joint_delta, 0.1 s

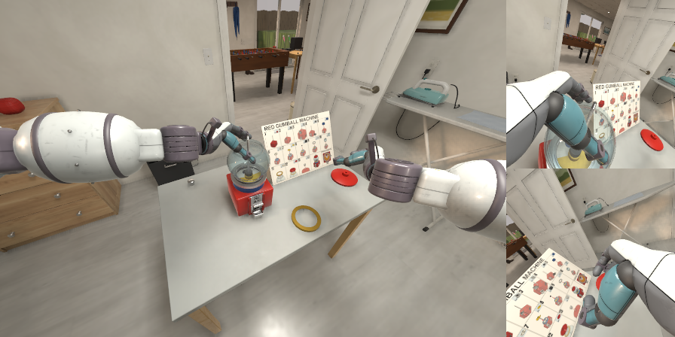R joints 112 74 -99 132 14 -73 160, 719 -334 1003, 74 35 -57, 43 -91 0, 28, tips 24 25 133, 24 92 135, 9 55 93. L joints 122 53 -103 123 27 -38 129, 731 19 1038, 20 -74 -64, -98 -17 -11, 109, tips 22 7 154, 30 -116 157, 6 -128 155. Torso joints 419. Base. Head 0 41. Camera 227 0 1379, 75 0 -66, 0 -100 0

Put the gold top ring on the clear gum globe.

R500500500500500500500501t500500500i500500500m500500500 L500500500500500500500510t500504499i500489498m500497499 B500500500 E500500
